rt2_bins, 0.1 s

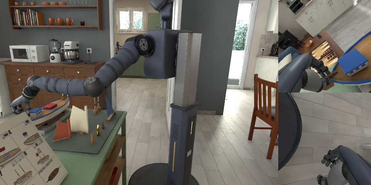R 88 -339 417, -56 -15 -81, 83 -6 -56, 31, tips 15 24 124, 21 70 125, 4 70 125, -12 70 122, -28 73 110. L 419 712 883, 2 -1 -100, -80 -60 -1, 3, tips 15 -37 125, 24 -54 126, 6 -55 126, -11 -42 56, -22 -42 51. Base. Camera -662 956 1286, 67 -69 -27, -72 -70 1

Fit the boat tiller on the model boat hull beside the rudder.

0 128 128 128 128 128 128 172 128 128 128 128 128 128 128 128 128 128 128 128 128 128 128 128 128 128 128 128 128 255 128 128 128 128 128 128 128 128 128 128 128 128 128 128 128 128 128 128
